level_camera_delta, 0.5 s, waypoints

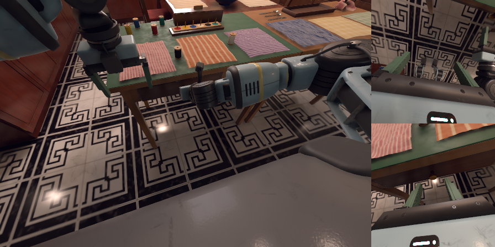R 11 391 442, -24 58 78, 96 0 29, 56. L -165 246 282, 0 100 0, 95 0 30, 110. Base. Camera 1130, 0 84 54, 100 0 0

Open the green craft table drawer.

R494523521501500500497 L500500500 B500500500
